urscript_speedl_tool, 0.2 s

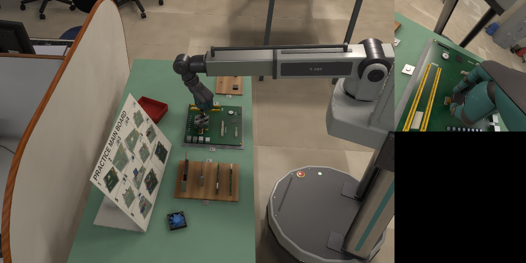R 22 1158 1304, -11 99 6, 90 12 -42, 18, tips 14 29 122, 23 62 123, 6 63 122, -8 30 74, -17 31 65. Base. Camera 1228, 0 71 71, 100 0 0

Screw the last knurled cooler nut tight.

speedl(in_tool([-0.001, 0.001, 0.001, 0.00, 0.21, 1.65]), a=5)
rq_move(248)
set_thumb([-0.001, 0.015, -0.010])
set_index([0.000, -0.006, -0.005])
set_middle([0.000, -0.006, 0.000])
set_ring([0.000, -0.001, -0.005])
set_little([-0.001, -0.004, -0.011])
set_base([0.000, 0.000, 0.00])
